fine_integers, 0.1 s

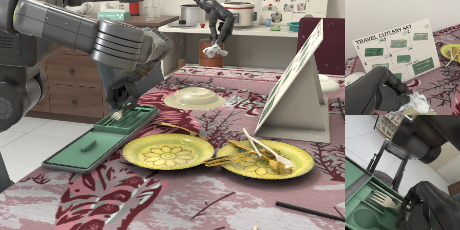R 294 -42 783, 0 0 -100, -95 30 0, 0, tips 18 36 107, 19 53 107, 7 45 64, -10 42 58, -21 41 53. L 580 153 954, -13 -41 -90, -95 30 0, 0, tips 17 -39 125, 24 -50 126, 6 -45 125, -10 -43 56, -22 -42 51. Base. Camera 479 -1302 1197, -3 95 -32, 100 3 -1
29352,-4177,78273,-18535,25304,28,0,1751,3570,10677,1907,5302,10693,657,4457,6445,-969,4187,5762,-2148,4092,5257,57977,15282,95393,16292,-22308,3689,0,1740,-3920,12535,2445,-5016,12564,552,-4456,12451,-1037,-4291,5612,-2193,-4168,5102,0,0,0

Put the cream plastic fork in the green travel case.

29516,-4231,77833,-17929,25392,-114,0,1811,3829,10475,1926,5108,10626,653,4415,6473,-978,4168,5777,-2118,4093,5255,57975,15309,95388,16294,-22308,3687,0,1608,-5160,12118,2206,-4306,12296,539,-4240,12356,-1047,-4302,5578,-2127,-4102,5125,-1,-8,1
